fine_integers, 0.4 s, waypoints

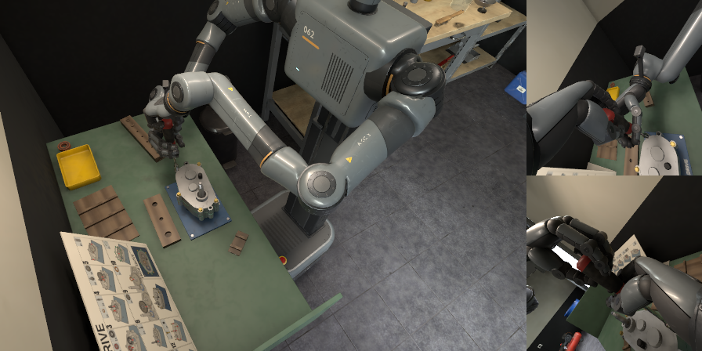R 465 -176 1084, -19 98 0, 98 19 0, 5, tips 17 36 123, 24 58 124, 6 57 124, -14 58 121. L 470 -200 1138, 0 1 -100, -42 91 1, 21, tips 18 -28 123, 25 -65 125, 6 -65 125, -13 -40 67. Base. Camera 698 392 1807, -42 -39 -82, -77 62 10
46473,-17586,108444,-10694,-12946,-10705,510,1675,3600,12326,2449,5793,12433,560,5726,12429,-1352,5759,12085,46964,-20040,113827,-6704,30646,151,2098,1783,-2757,12322,2511,-6464,12461,560,-6545,12454,-1310,-4018,6670,0,0,0

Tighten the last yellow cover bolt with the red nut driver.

46484,-17659,108448,-10686,-12941,-10705,409,1685,3667,12325,2437,5764,12424,560,5733,12426,-1398,5761,12084,47042,-20056,113856,6451,30774,57,240,1808,-3754,12115,2512,-5868,12263,560,-5960,12254,-1315,-4024,6132,-5,-5,-2
